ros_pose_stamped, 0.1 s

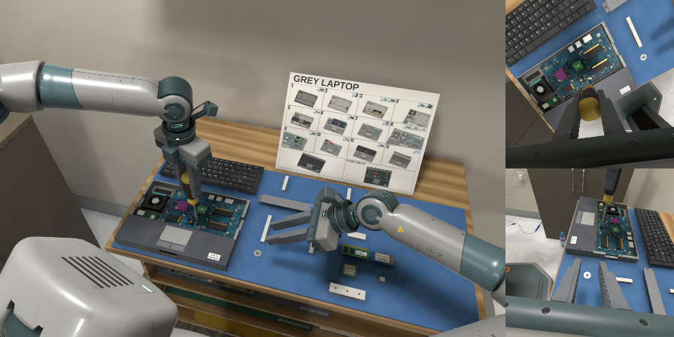R 467 -183 940, 15 78 -61, 98 -19 -1, 32. L 538 25 1001, 0 0 -100, -55 -83 0, 29. Base. Camera -56 -180 1696, 69 6 -72, 8 -100 0
right_pose: {position: {x: 0.4673, y: -0.1832, z: 0.9398}, orientation: {x: -0.694, y: -0.569, z: -0.338, w: 0.283}}
right_gripper: {position: 0.0319}
left_pose: {position: {x: 0.5378, y: 0.0246, z: 1.0015}, orientation: {x: 0.958, y: -0.288, z: -0.002, w: 0.001}}
left_gripper: {position: 0.0286}
base: {forward: 0.0000, left: 0.0000, turn_left: 0.000}

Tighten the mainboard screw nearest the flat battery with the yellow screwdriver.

left_pose: {position: {x: 0.5366, y: 0.0237, z: 1.0016}, orientation: {x: 1.000, y: 0.026, z: -0.002, w: 0.001}}
left_gripper: {position: 0.0196}
base: {forward: 0.0000, left: 0.0001, turn_left: 0.000}
